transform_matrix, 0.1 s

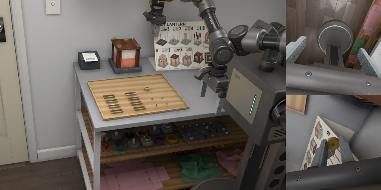R 248 -775 221, 0 0 -100, 54 -84 0, 24. L 371 112 307, 0 0 -100, 0 -100 0, 110. Base. Camera 1016 1042 982, -32 -79 -52, -94 33 8
right matrix: 0.838 0.545 0.002 0.248 0.545 -0.838 -0.001 -0.775 0.001 0.002 -1.000 0.221; gripper: 0.024
left matrix: 1.000 0.001 -0.001 0.371 0.001 -1.000 -0.001 0.112 -0.001 0.001 -1.000 0.307; gripper: 0.110
base: 0.000 0.000 0.000

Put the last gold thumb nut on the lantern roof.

right matrix: 0.838 0.546 0.004 0.247 0.546 -0.838 0.000 -0.775 0.003 0.002 -1.000 0.222; gripper: 0.013
left matrix: 1.000 0.001 0.000 0.370 0.001 -1.000 -0.001 0.112 0.000 0.001 -1.000 0.307
base: 0.049 0.000 0.002
